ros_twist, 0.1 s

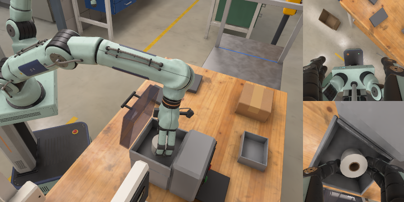R 575 -676 150, -16 -12 -98, -26 -95 16, 64, tips 0 -46 176, 15 41 178, -15 40 178. L 450 -22 466, 0 0 -100, 0 -100 0, 152, tips 0 92 177, 15 -91 178, -15 -91 178. Camera 375 -1102 805, 25 68 -69, 95 -31 3

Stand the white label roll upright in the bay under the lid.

right_twist: {linear: {x: 0.000, y: 0.000, z: 0.000}, angular: {x: 0.00, y: 0.00, z: 0.00}}
right_gripper: {position: 0.066}
right_thumb: {thumb_x: 0.000, thumb_y: -0.083, thumb_z: 0.010}
right_index: {index_x: 0.000, index_y: 0.070, index_z: 0.010}
right_middle: {middle_x: 0.000, middle_y: 0.071, middle_z: 0.010}
left_twist: {linear: {x: 0.000, y: 0.000, z: 0.000}, angular: {x: 0.00, y: 0.00, z: 0.00}}
left_gripper: {position: 0.152}
left_thumb: {thumb_x: 0.000, thumb_y: 0.000, thumb_z: 0.000}
left_index: {index_x: 0.000, index_y: 0.000, index_z: 0.000}
left_middle: {middle_x: 0.000, middle_y: 0.000, middle_z: 0.000}
